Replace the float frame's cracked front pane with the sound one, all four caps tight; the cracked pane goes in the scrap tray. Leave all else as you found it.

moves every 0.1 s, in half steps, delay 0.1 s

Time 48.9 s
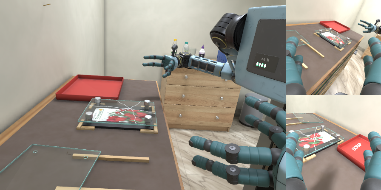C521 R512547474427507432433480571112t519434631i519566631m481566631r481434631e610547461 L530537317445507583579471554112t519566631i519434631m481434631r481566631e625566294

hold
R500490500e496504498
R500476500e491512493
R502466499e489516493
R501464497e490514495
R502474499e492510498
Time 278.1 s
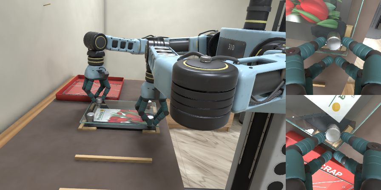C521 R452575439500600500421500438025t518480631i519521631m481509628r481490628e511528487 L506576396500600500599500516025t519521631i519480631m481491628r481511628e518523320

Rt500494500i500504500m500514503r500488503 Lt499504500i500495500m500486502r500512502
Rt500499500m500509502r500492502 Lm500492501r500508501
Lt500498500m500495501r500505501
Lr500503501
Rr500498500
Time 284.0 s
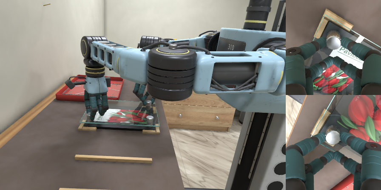C521 R502576439500600500418500442018t518482630i519516630m481506627r481495627e522532511 L459576402500600500455500589018t519517630i519483630m481495627r481506626e510522344

hold
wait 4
R503496498
R503494498 L503494498
hold
hold
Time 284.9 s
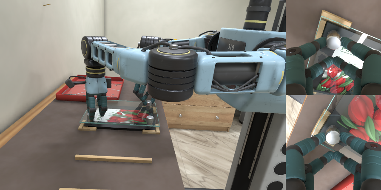C521 R502576439500600500418500442018t518482630i519516630m481506627r481495627e522532511 L460576401500600500464500593018t519517630i519483630m481495627r481506626e510522343

hold
Rt500514495i500479491m500488494r500512494 Lt499486495i501521491m500510495r500490495
Rt500506498i500491497m500495498r500505498 Lt500494498i500509497m500504498r500496498
Rt500499500i500501500m500501500r500499500 Lt500501500i500499500m500499500r500501500
Rt500497500i500503500m500503500r500497500 Lt500503500i500497500m500497500r500503500
Rt500496500i500504500m500504500r500496500 Lt500504500i500496500m500495500r500504500
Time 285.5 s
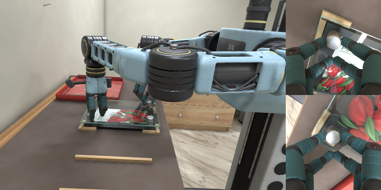C521 R502575439500600501418500442022t518480631i519518631m481507627r481493628e522532511 L460576401500600500464500593021t519519630i519481631m481493627r481507627e510522343

R502498499t500492500i500508500m500513502r500486502 Lt500508500i500493500m500487502r500512502
Rm500515503r500485503 Lm500485503r500514503
Rt500497500i500505500m500514503r500486503 Lt500503500m500487503r500513503
Rm500509502r500491502 Lm500491503r500509503
Rm500505501 Lt499499501r500506502
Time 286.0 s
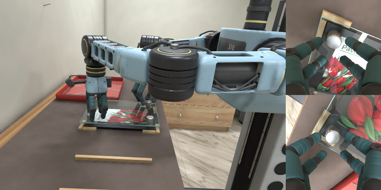C521 R502575439500600500418500442037t518473631i519526631m481522630r481478630e522532511 L460575401500600500464499593036t519527630i519474631m481479630r481521629e510522343

Rr500497500 Lm500497501
Rr500498500 Lm500498500
R502498499 L502498499
R501482502m500501500 L502482499m500499500
R499464503499502503500t500496500i500504500m500505500r500495500 L504462495499498503500t500503499i500497500m500496500r500504500
R488448519499510510500t500484500i500516500m500517500r500484500 L509448476499496510500t500515499i500485500m500485500r500516500
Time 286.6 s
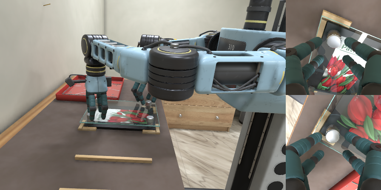C521 R502574439500600500418500442036t518474631i519526631m481525631r481474631e522532511 L460574401500600500464500593036t518526631i519474631m481474631r481525631e510522343

R474444542500520519500t500474500i500526500m500527500r500473500 L518444452500494519500t500527500i500473500m500473500r500527500
R457446565500532531500 L526446424501492529500
R446452581499540538500 L533450403502490538500i500484500
R441454592496544544500 L536454392502488543500
R437456596493546546500 L536456390502488543500
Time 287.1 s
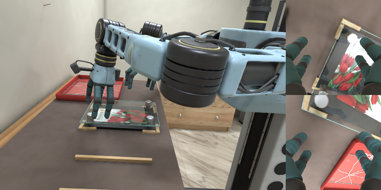C521 R493562451481598501410483460087t518448631i519551631m481551631r481449631e527527519 L464562387479598500459491591088t518552631i519449631m481449631r481551631e515517326

R437456596490544546500 L536456390504488542500
R437456596487542545500 L536458390505490544500
R440460590486538543500 L533462396505490539500
R448464580487534540500 L531466407504490535500
R458472562487526533500 L524472427503492528500
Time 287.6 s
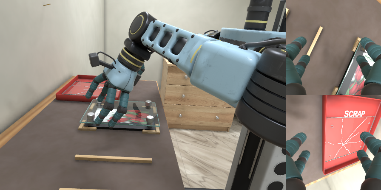C521 R478553472450586503414450493089t518447631i519552631m481553631r481447631e544523532 L471553363448586501458474587090t518553631i519447631m481447631r481552631e536516300

R469480546490518522500 L517480448502494520500
R483488526494512513500 L509488469500498512500
hold
R499498503499502503500
hold
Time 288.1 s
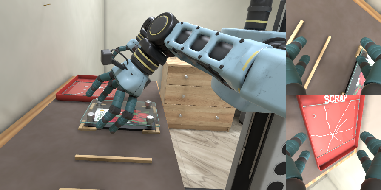C521 R473549480439579505421439506089t518447631i519552631m481553631r481447631e552522536 L473549354438579500459468585090t518553631i519447631m481447631r481552631e550517292

hold
hold
hold
R502500499
R502502499 L502502499
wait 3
L501498502
hold
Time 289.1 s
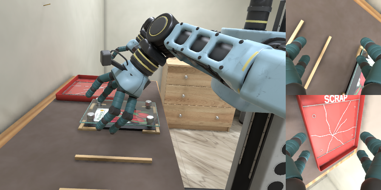C521 R473549480439579505421439506089t518447631i519552631m481553631r481447631e552522536 L473550354438579500459468585090t518553631i519447631m481447631r481552631e550517292

hold
hold
hold
hold
hold
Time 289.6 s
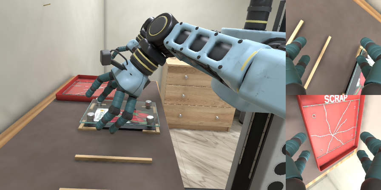C521 R473549480439579505421439506089t518447631i519552631m481553631r481447631e552522536 L473549355439579500459468585090t518553631i519447631m481447631r481552631e549517292

hold
hold
hold
hold
hold
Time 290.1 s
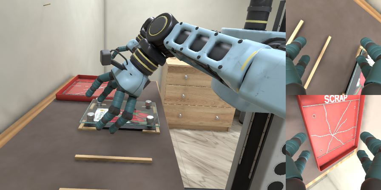C521 R473549480439579505421439506089t518447631i519552631m481553631r481447631e552522536 L473549355439579500459468585090t518553631i519447631m481447631r481552631e549517292

done
